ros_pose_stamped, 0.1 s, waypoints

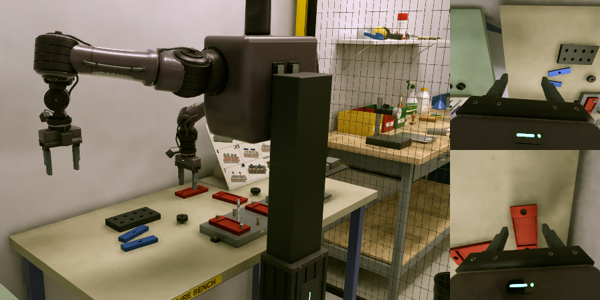R 592 -177 894, 0 0 -100, 100 4 0, 72. L 464 394 1102, 0 0 -100, -1 -100 0, 72. Base. Camera -821 928 1500, 71 -66 -25, -68 -74 1
right_pose: {position: {x: 0.5921, y: -0.1771, z: 0.8938}, orientation: {x: -0.693, y: -0.721, z: 0.000, w: 0.001}}
right_gripper: {position: 0.0720}
left_pose: {position: {x: 0.4638, y: 0.3935, z: 1.1022}, orientation: {x: 1.000, y: -0.003, z: -0.001, w: 0.002}}
left_gripper: {position: 0.0717}
base: {forward: 0.0000, left: 0.0000, turn_left: 0.000}

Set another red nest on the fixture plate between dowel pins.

right_pose: {position: {x: 0.5920, y: -0.1757, z: 0.8909}, orientation: {x: -0.694, y: -0.720, z: 0.001, w: 0.000}}
left_pose: {position: {x: 0.4638, y: 0.3939, z: 1.1019}, orientation: {x: 1.000, y: -0.005, z: -0.001, w: 0.001}}
base: {forward: -0.0001, left: 0.0002, turn_left: 0.000}
